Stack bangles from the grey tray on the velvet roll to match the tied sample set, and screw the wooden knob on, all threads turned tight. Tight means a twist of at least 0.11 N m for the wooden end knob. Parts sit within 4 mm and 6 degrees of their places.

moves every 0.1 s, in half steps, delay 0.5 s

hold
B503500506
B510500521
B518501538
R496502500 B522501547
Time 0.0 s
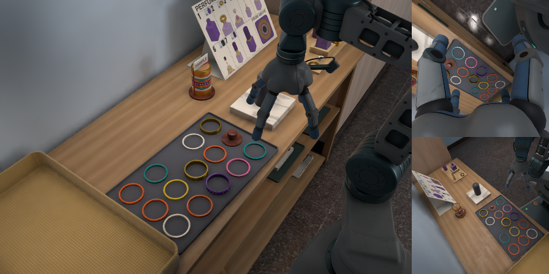C544 R541643419500600500430500429160t500407658i593500658m500593658r407500658e599587381

R497500499 B519501541
B512500524
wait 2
R503500501
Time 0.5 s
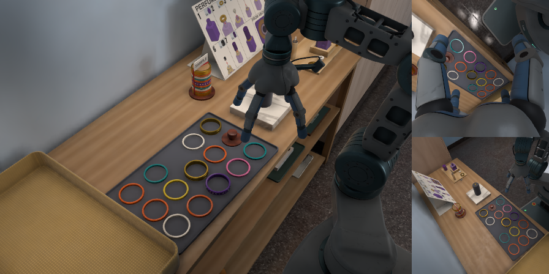C544 R525644418500600500438500421160t500407658i593500658m500593658r407500658e590587386

hold
hold
hold
R493504497t500506500i494500500m500494500r506500500e493504488
R483512492t500512500i488500500m500488500r512500500e482512471
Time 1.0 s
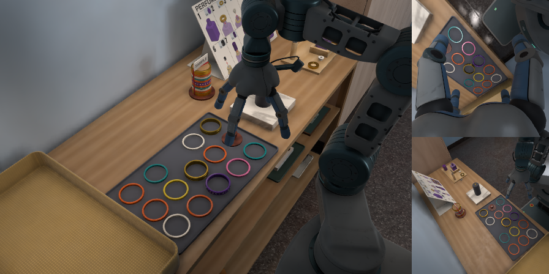C544 R522643418500600500440500420160t500407658i593500658m500593658r407500658e586587388

R468524482500506500500t500511500e467520455
R460532473500514500500t500511499i489500499m500489499r511500499e463520459
R450542465502524499500t500511500i489500500m500489500r511500500e462512477
R441552462502532499500t500511500i489500500m500489500r511500500e461502494
R435564460502536499500t500512500i488500500m500488500r512500500
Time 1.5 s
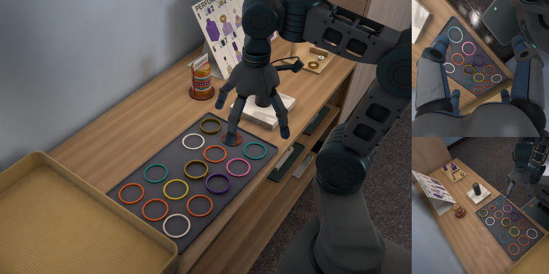C544 R520646417500600500440500420150t500416658i585500658m500585658r415500658e584588386

R436572462500538500500t500512500i489500500m500489500r511500500
R439576463501540502500t500512500i489500500m500489500r511500500
R443580465501540502500t500512500i489500500m500489500r511500500
R450582470501540502500t500512500i489500500m500489500r511500500
R458582474499538503500t500512500i488500500m500488500r512500500
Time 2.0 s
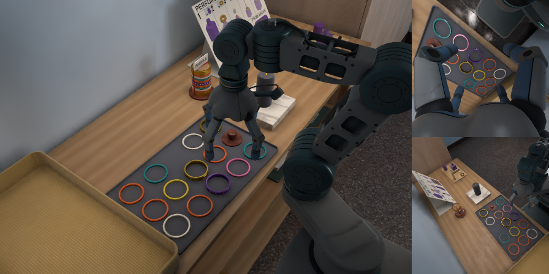C544 R507658409501600500424500436121t500431658i571500658m500571658r429500658e573590381

R469574481499536503500t500512500i488500500m500488500r512500500
R481564488499534503500t500510500i488500500m500488500r512500500
R490548495501526502500t500505500i489500500m500489500r511500500
R496534498500516500500t500503500i494500500m500494500r506500500
R497520499498508501500i498500499m500498499r502500499
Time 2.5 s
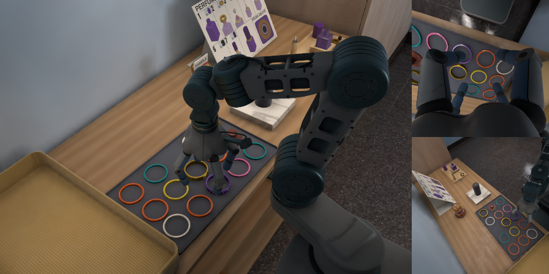C544 R493679400501600500406501467085t500450658i554500658m500554658r446500658e557587381

R500512500t500507499i492500498m500492498r508500498
R500506500t500501500i498500500m500498500r502500500
R500502500501500502500
hold
hold
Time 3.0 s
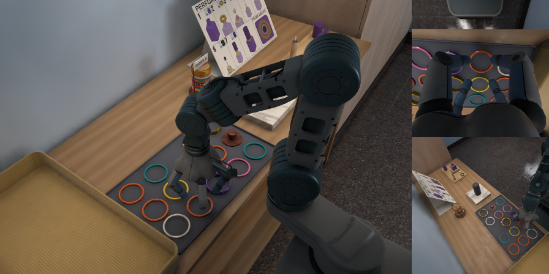C544 R490691399501600500401501486063t500460658i542500658m500542658r458500658e548586382

R499508498
R497520499
R497532499501500497500
R497540499
R499536498500500500500e476502518
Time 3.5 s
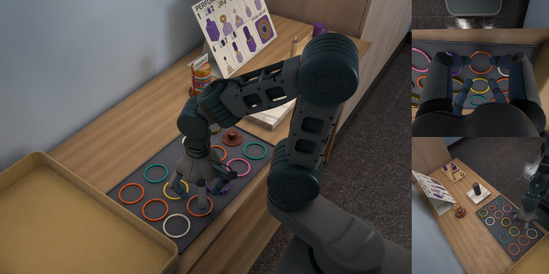C544 R490691399500600500401500487059t500461658i539500658m500539658r461500658e548586382

R500528500e486502518
R501518502e491502513
R500510500e494500509
R500504500
hold
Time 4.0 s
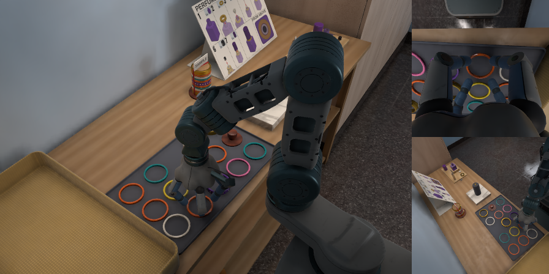C544 R489700398501600500401501487059t500461658i539500658m500539658r461500658e541586384

hold
R502500499t500502499i497500499m500497499r503500499
Rt500506499i491500498m500491498r509500498
R502500499
Rt500506499i491500498m500491498r509500498
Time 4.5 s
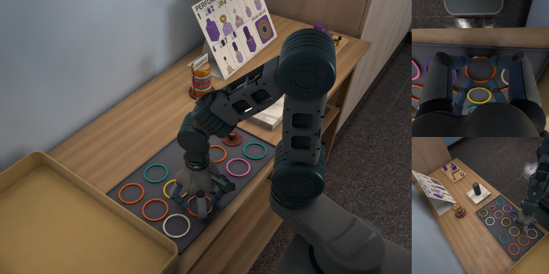C544 R490702399500600500401500487059t500461658i539500658m500539658r461500658e540587386

Rt500505499i492500498m500492498r508500498
R500500500t500505498i491500497m500491497r510500497
R500498500t500506498i490500497m500489497r511500497e505502508
R500494500t500507498i488500496m500488496r512500496e509502511
R501486502t500508497i487500495m500487495r513500495e516500507
R499476503i486500495m500486495r515500495e519498504
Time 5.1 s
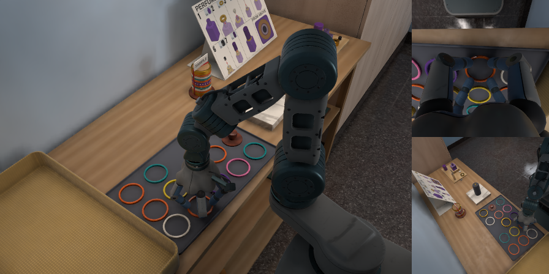C544 R490702399500600500401500487049t500466657i534500657m500534657r466500657e540587386

R498464515t500509496i485500494m500484494r516500494e526498507
R498458534e525498510
R494464558
R492474581
R493488594
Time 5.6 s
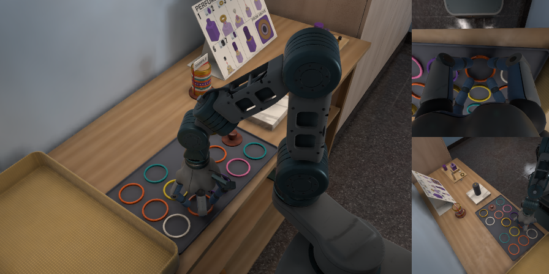C544 R490699399500600500401500487049t500466657i534500657m500534657r466500657e543587388

R493500594
R492512581
R493520564
R497524540
R498522520
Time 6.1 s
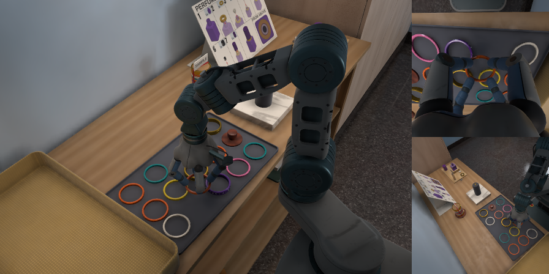C544 R488691415500600500401500487049t500466656i534500656m500534657r466500657e545587393

R500516507
R499510503
R500506500
hold
hold
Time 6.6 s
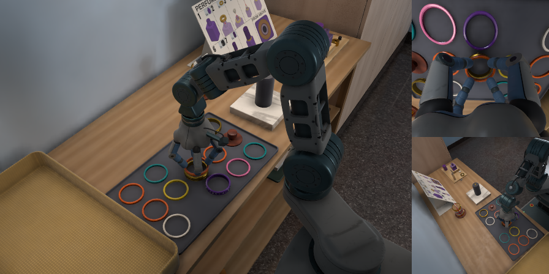C544 R487696430501600499401501487049t500466656i534500656m500534657r466500657e538589400

hold
Rt500508498i486500495m500486495r514500495
Rt500503500i494500498m500493498r507500498
R500496500501500502500t500497501i503500500m500502500r498500500
R500492500t500494501i506500501m500506501r494500501
R501486502t500494501i507500501m500507501
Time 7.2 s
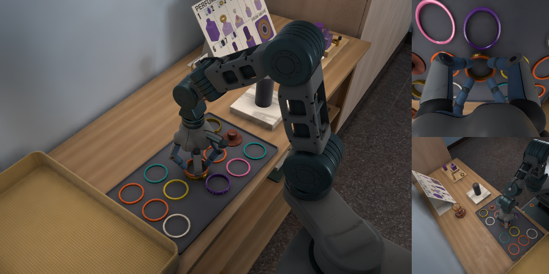C544 R487697430500600500401500487049t500466656i534500656m500534657r466500657e538590401

R500482507i505500501m500505501
R500480526t500499500i502500500m500502500
R497484549
R493492573
R491498588
R492506592
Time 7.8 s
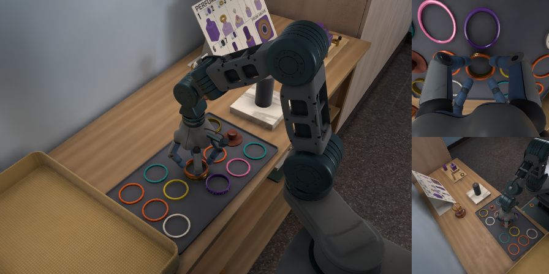C544 R487694431500600501401500487060t500460657i539500657m500539657r461500658e539589400

R494516589
R494526574
R496532554
R497530530
R499528510
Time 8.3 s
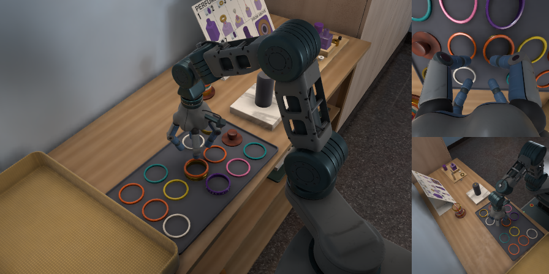C544 R486693449500600500401500487060t500460657i540500657m500540657r460500658e535593409

R500520500
R500512500
R500504500
hold
hold
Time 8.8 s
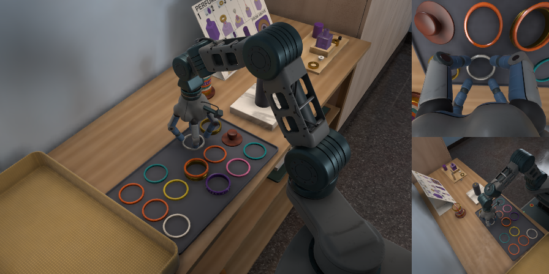C544 R485700462500600500401500487060t500460657i540500657m500540657r460500658e530599418

R497500499t500510500i490500500m500490500r505500500
R496500498
R496500498t500505500i494500500m500495500r505500500
Ri499500500r505500500
Ri501500500r505500500
Rt500503499i496500499m500495499r503500499
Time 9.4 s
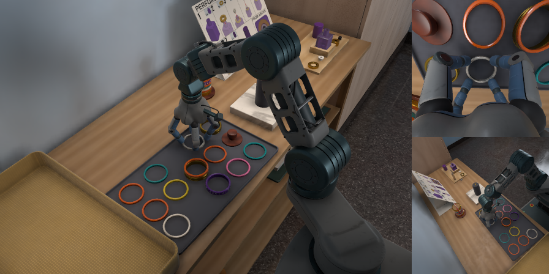C544 R485702462500600500401500487057t500462657i538500657m500538657r461500658e530599419

R500500500t500508497i488500496m500488496r510500496
R500496500t500513495i481500493m500481493r517500493
R500486500t500514495i480500492m500479492r519500492
R501476497
R502466485
R503460467
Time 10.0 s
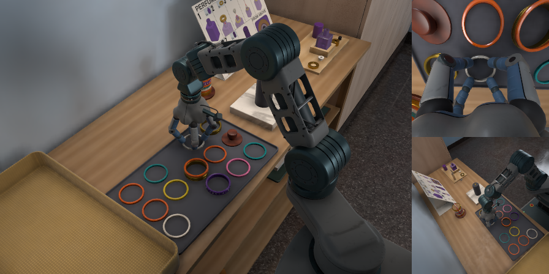C544 R484701461500600500401500487048t500467657i534500658m500534658r466500658e529599418

R505462440
R506472419
R508484408
R508494408
R508502419
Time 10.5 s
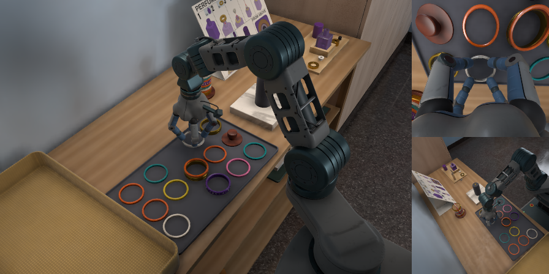C544 R485694458499600501401500487048t500467657i534500658m500534658r466500658e532596414

R505510436
R502516458
R502520477
R501518490
R501512497
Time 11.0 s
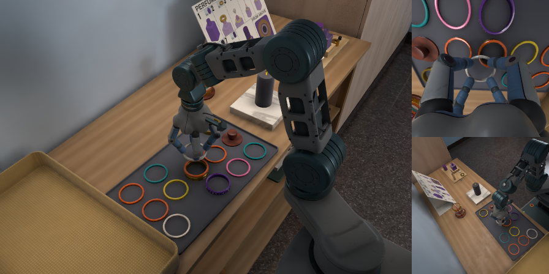C544 R486691436499600501401499487048t500467657i534500658m500534658r466500658e539589401

hold
hold
hold
Rt500512496i482500493m500481493r517500493
R500500500499500498500t500505498i491500497m500491497r508500497
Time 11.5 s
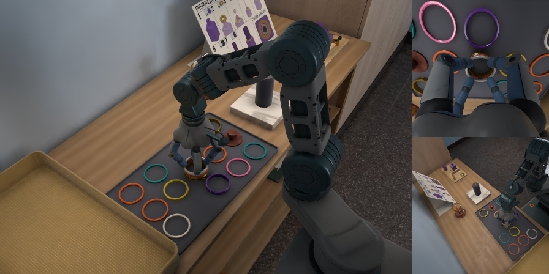C544 R487695430500600501401500487048t500467657i534500658m500534658r466500658e539589399

R500496500t500497499i502500499m500501499r498500499
R498494501t500494500i506500500m500505500r494500500
R498486501t500493501i507500500m500506500r493500500
R494480499i505500501r495500501
R476480499t500498500i502500500m500502500r498500500
R454484498
R430494497
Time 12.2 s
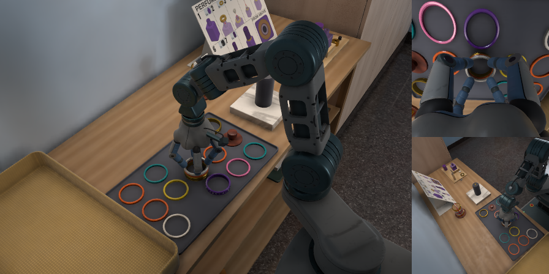C544 R487695430500600500401500487049t500466657i534500657m500534657r466500657e539589400

R414502495
R410514495
R414524497
R432534497
R451538497
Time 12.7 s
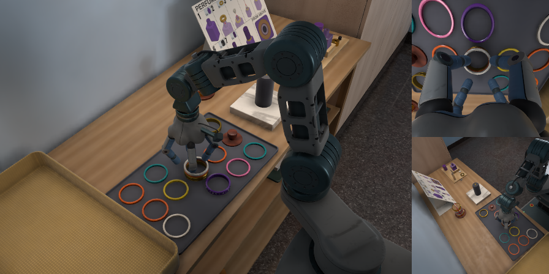C544 R480690430500600500401500487060t500460657i540500657m500539658r460500657e533590399

R476534499
R491528501
R500520500
R502512499
R500504500
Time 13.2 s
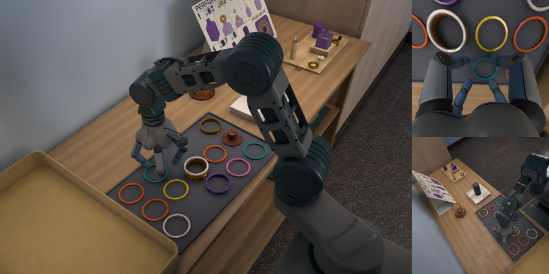C544 R458697429501600500401501487060t500460657i540500657m500539658r460500657e515597402

hold
hold
Rt500511500i490500500m500495500r510500500
hold
Rt500505500i495500500m500495500r505500500
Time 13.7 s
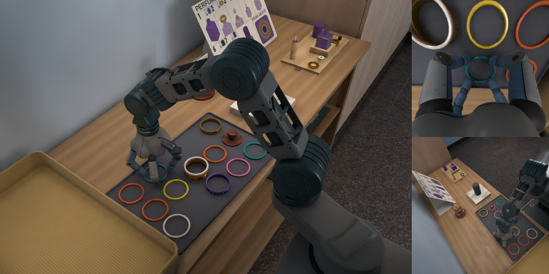C544 R457702428500600500401500487060t500460657i540500657m500539657r460500657e513599403

Rm500495500
Rt500503499i496500499m500497499r504500499
Rt500508497i489500496m500490496r511500496
Rt500513495i482500493m500483493r518500493
Rt500514495i479500492m500481493r521500492
hold
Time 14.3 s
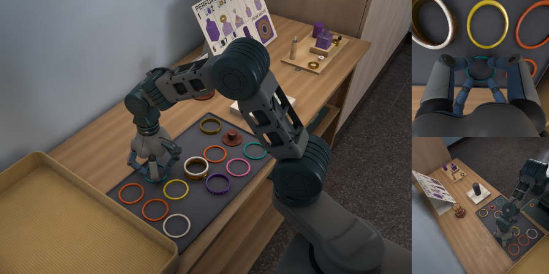C544 R457701429500600500401500487048t500468657i534500658m500535657r466500658e513599403

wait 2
R500498500
R500492500
R500482500
R507472500
R520460502
R542454502
R565458502
R583470505e581472497
R590480505
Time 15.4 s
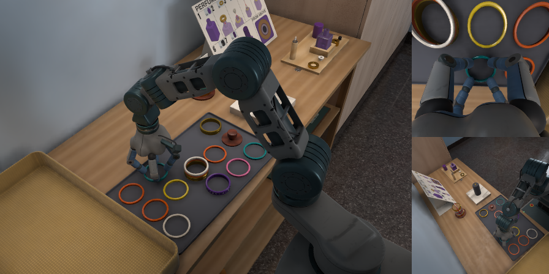C544 R458698429500600500401500487048t500468657i534500658m500535657r467500658e515598402

R586492505
R572504502
R550514501
R529520501
R512520500
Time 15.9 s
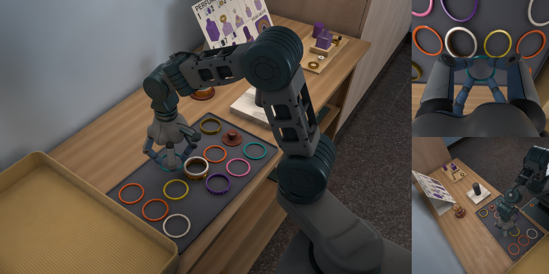C544 R475689430500600500401500487048t500468657i534500658m500535657r467500658e532591400

R503514501
R501508502
hold
hold
hold
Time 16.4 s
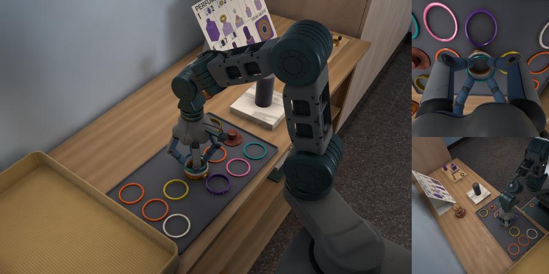C544 R487692430500600500401500487048t500468657i534500658m500535657r467500658e540589399

Rt500512496i482500493m500483494r518500493
Rt500505498i491500497m500491497r509500497
R500496500t500496499i502500499m500501499r498500499
R500492500t500493500i506500500m500504500r494500500
R497484499t500492500i507500500m500505500r493500500
R491480496t500495501i505500501
R470482486t500499500i502500500r498500500
R447486476m500501500
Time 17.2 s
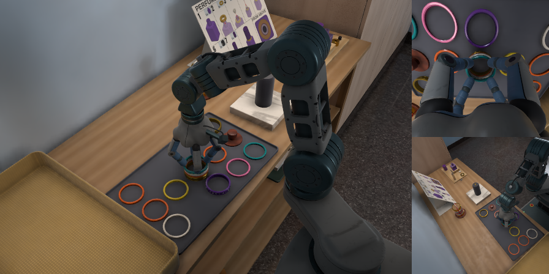C544 R487693430500600500401500487049t500467657i534500657m500535657r466500657e540589400

R424494465500500500500
R409500460
R400506457
R399512455
R401518455
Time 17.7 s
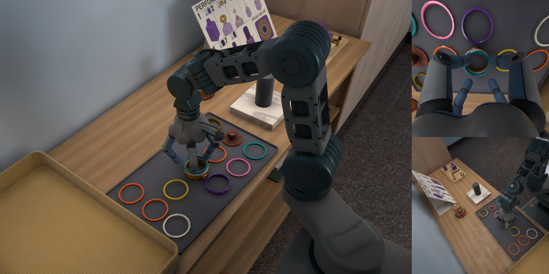C544 R481689427500600500401500487060t500460657i540500657m500540657r460500657e537589398

R405524458
R419532465
R438538473
R464538485
R487534494
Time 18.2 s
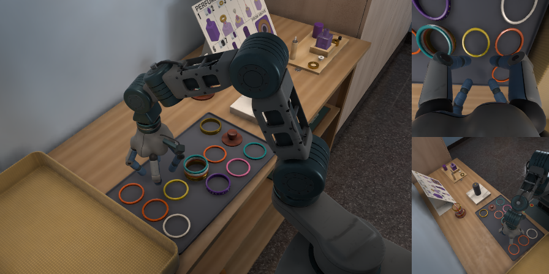C544 R455691416501600500401501487060t500460657i540500657m500540657r460500657e517594395

R498522501
R500514500
R500506500
hold
hold
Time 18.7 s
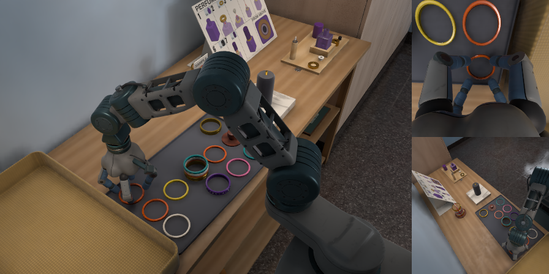C544 R442700410501600500401501487060t500460657i540500657m500540657r460500657e503601393

hold
Rt500505500i494500500m500495500r506500500
Rt500501500i498500500m500498500r502500500
Rt500505499i492500498m500492498r508500498
Rt500510497i485500495m500485495r515500495
Rt500512496i481500493m500481493r519500493
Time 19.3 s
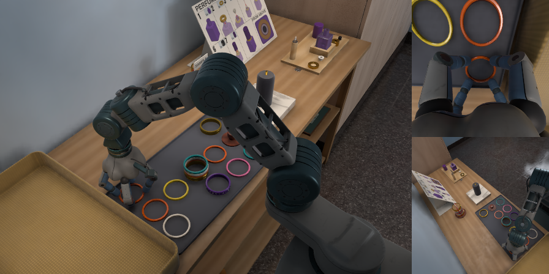C544 R442702410500600500401500487060t500460657i540500657m500540657r460500657e503602394

hold
hold
R500498500
R500492500
R500484500
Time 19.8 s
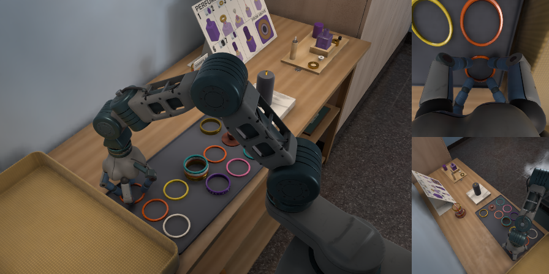C544 R442702410500600500401500487049t500466656i534500656m500533656r466500656e503602394

R504474502
R520464509
R539456518
R565458528
R584462537
R596470541
R600478543
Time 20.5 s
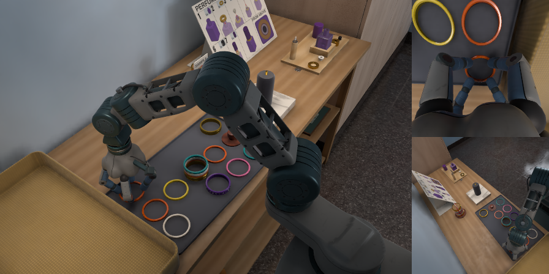C544 R442698411500600500401500487049t500466656i534500656m500533656r466500656e506599393

R600488543
R598494543
R585500539
R570506532
R546514521
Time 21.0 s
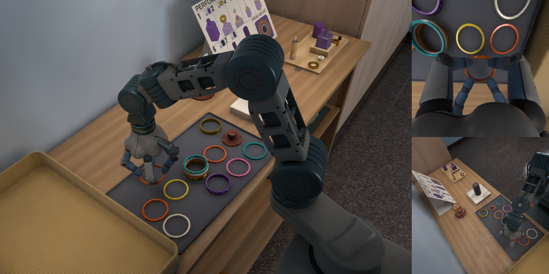C544 R462688419499600500401499487049t500466656i534500656m500533656r466500656e526591396

R526520512
R512518504
R504512502
hold
R500502500
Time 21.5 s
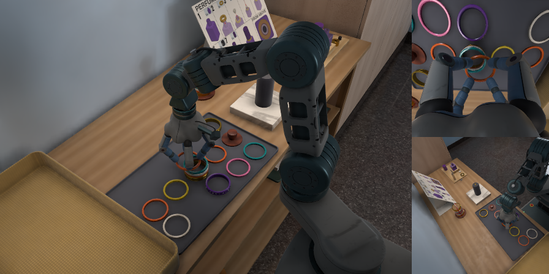C544 R485688429499600500401499487049t500466656i534500656m500533656r466500656e540588398

hold
hold
Rt500508497i487500495m500487495r513500495
Rt500498500i498500499m500499499r502500499
Rt500488501i512500501m500512501r488500501
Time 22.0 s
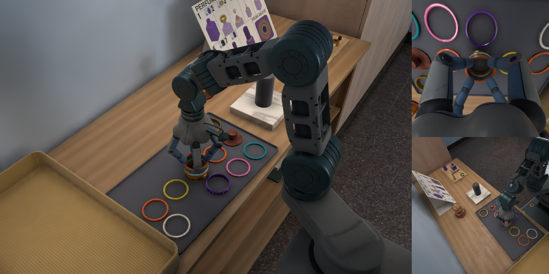C544 R487691430500600500401500487049t500466656i534500656m500533656r466500656e540588399

Rt500484501i517500501m500517501r483500501
Rm500517502r483500501
Rm500509501r491500501
Rr497500500
Ri501500500
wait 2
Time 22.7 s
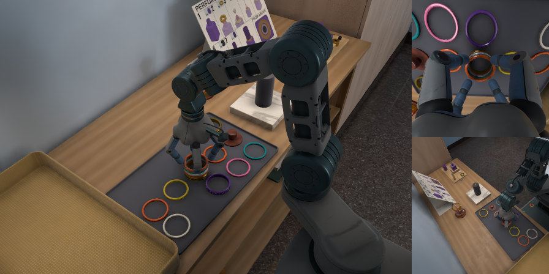C544 R487691430500600500401500487076t500452657i547500657m500547657r453500657e540588399

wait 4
R500504500
R500514500
R500528500
R500538500
R500540500
R502534499
R500524500
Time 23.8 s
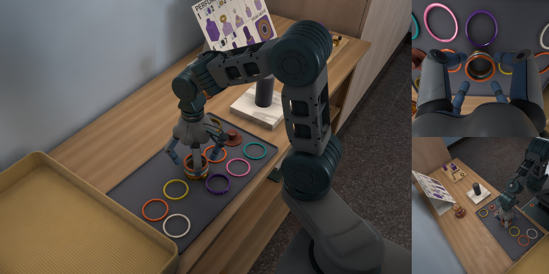C544 R487692430500600500401500487081t500450657i550500657m500550658r450500657e539589399

R500514500
R500506500
hold
hold
R500500500t500506500i494500500m500494500r506500500
